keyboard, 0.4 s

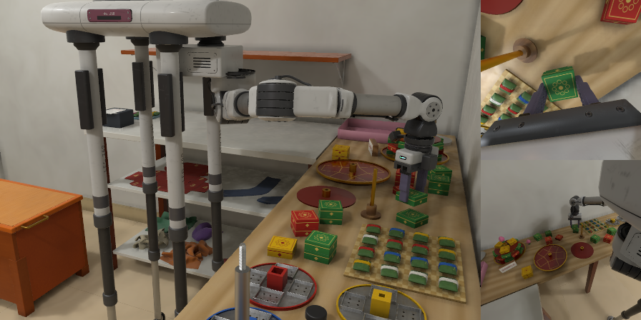R 438 409 1013, 0 100 0, 83 0 56, 53. Base. Camera 479, 0 30 95, 100 -1 0

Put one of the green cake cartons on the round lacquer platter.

> a7 r19 w89 e1 x2
